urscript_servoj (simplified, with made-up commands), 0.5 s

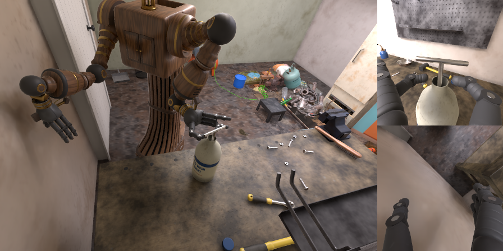R joints 52 -17 62 -11 -115 -82, 680 -81 134, 0 0 -100, 0 100 0, 126, tips 0 -75 145, 23 74 147, 0 74 147, -23 74 147. L joints -51 139 128 -151 106 72, 476 559 265, 44 90 -3, 90 -44 0, 44, tips 0 32 129, 23 -103 129, 0 -30 131, -23 -102 130. Torso joints 806. Camera 984 655 790, -67 -26 -70, -43 90 8
right: servoj([0.9117, -0.2883, 1.0784, -0.1934, -2.0034, -1.4225])
right: rq_move(0)
right: set_thumb([0.000, -0.075, 0.145])
right: set_index([0.023, 0.074, 0.147])
right: set_middle([0.000, 0.074, 0.147])
right: set_ring([-0.023, 0.074, 0.147])
left: servoj([-0.8914, 2.4299, 2.2354, -2.6366, 1.8550, 1.2607])
left: rq_move(167)
left: set_thumb([0.000, 0.032, 0.129])
left: set_index([0.023, -0.103, 0.129])
left: set_middle([0.000, -0.030, 0.131])
left: set_ring([-0.023, -0.102, 0.130])
set_torso([0.806])

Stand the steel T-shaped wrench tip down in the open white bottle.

right: servoj([0.9122, -0.2886, 1.0771, -0.1935, -2.0029, -1.4221])
left: servoj([-0.9245, 2.4861, 2.4099, -2.6803, 1.9749, 1.3655])
left: set_ring([-0.023, -0.103, 0.129])
